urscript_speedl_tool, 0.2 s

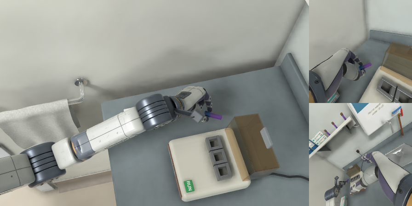R -16 560 -5, 24 30 92, 96 4 -26, 96, tips 15 -12 123, 21 106 124, 4 106 125, -13 107 122, -28 104 102. L 118 836 410, 48 87 -11, -39 10 -92, 5, tips 15 -33 124, 15 -63 126, 6 -44 66, -10 -42 59, -21 -41 53. Camera 914, -3 88 47, 100 4 0

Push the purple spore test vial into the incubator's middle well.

speedl(in_tool([0.000, 0.000, 0.000, 0.00, 0.00, 0.00]), a=5) # right
rq_move(0) # right
set_thumb([0.000, 0.000, 0.000]) # right
set_index([0.000, 0.000, 0.000]) # right
set_middle([0.000, 0.000, 0.000]) # right
set_ring([0.000, 0.000, 0.000]) # right
set_little([0.000, 0.000, 0.000]) # right
speedl(in_tool([0.033, 0.023, -0.082, 0.00, -0.38, 0.58]), a=5) # left
rq_move(255) # left
set_thumb([0.000, 0.000, 0.000]) # left
set_index([0.000, 0.000, 0.000]) # left
set_middle([0.000, 0.000, 0.000]) # left
set_ring([0.000, 0.000, 0.000]) # left
set_little([0.000, 0.000, 0.000]) # left
